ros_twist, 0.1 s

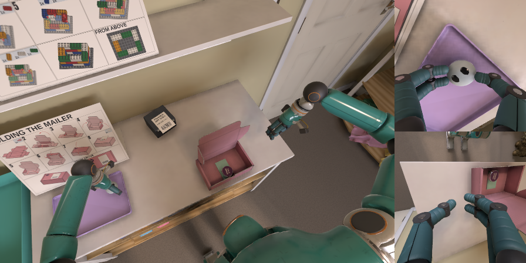R 420 -320 161, -2 34 -94, -2 94 34, 15, tips 0 -17 146, 12 15 146, -12 15 146. L 537 393 25, 0 0 -100, -80 -60 0, 43, tips 0 33 130, 12 -27 131, -12 -27 131. Base. Camera 185 129 891, 45 -19 -87, -41 -91 -1

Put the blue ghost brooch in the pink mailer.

right_twist: {linear: {x: 0.000, y: 0.000, z: 0.000}, angular: {x: 0.00, y: 0.00, z: 0.00}}
right_gripper: {position: 0.015}
right_thumb: {thumb_x: 0.000, thumb_y: 0.000, thumb_z: 0.000}
right_index: {index_x: 0.000, index_y: 0.000, index_z: 0.000}
right_middle: {middle_x: 0.000, middle_y: 0.000, middle_z: 0.000}
left_twist: {linear: {x: 0.000, y: 0.000, z: 0.009}, angular: {x: 0.00, y: 0.00, z: 0.00}}
left_gripper: {position: 0.028}
left_thumb: {thumb_x: 0.000, thumb_y: 0.000, thumb_z: 0.000}
left_index: {index_x: 0.000, index_y: 0.000, index_z: 0.000}
left_middle: {middle_x: 0.000, middle_y: 0.000, middle_z: 0.000}
cmd_vel: {linear: {x: 0.000, y: 0.000}, angular: {z: 0.00}}
